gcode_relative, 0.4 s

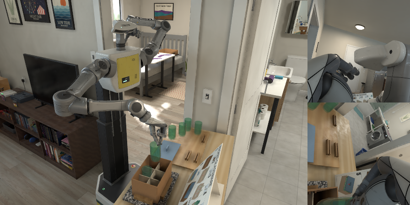R 635 -309 251, 33 -20 -92, 48 87 -2, 0, tips 17 43 135, 18 55 136, 7 48 68, -11 47 60. L 52 91 679, 36 -80 -48, -88 -11 -47, 104, tips 9 10 133, 25 -112 135, 6 -113 135, -11 -113 131. Camera 1196 -1059 904, -57 71 -41, 78 63 0

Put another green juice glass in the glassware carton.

T1 G91 G1 X8.2 Y-93.8 Z-1.7 A-0.1 B-0.2 C-9.3 S0.0
T1 M100 (thumb) -0.1 1.2 0.1
